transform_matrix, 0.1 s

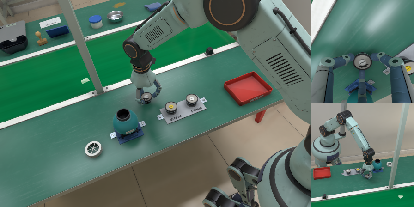R 529 86 33, 1 0 -100, -99 17 0, 46, tips 0 -30 146, 27 15 146, -27 16 146. Base. Camera 57 443 709, 48 -41 -78, -72 -69 -8
matrix: -0.166 -0.986 0.005 0.529 -0.986 0.166 0.004 0.086 -0.005 -0.004 -1.000 0.033; gripper: 0.046; thumb: 0.000 -0.030 0.146; index: 0.027 0.015 0.146; middle: -0.027 0.016 0.146
base: 0.000 0.000 0.000

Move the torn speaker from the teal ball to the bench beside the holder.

matrix: -0.166 -0.986 0.006 0.529 -0.986 0.166 0.004 0.086 -0.005 -0.005 -1.000 0.039; gripper: 0.070; thumb: 0.000 -0.049 0.146; index: 0.042 0.024 0.146; middle: -0.042 0.025 0.146
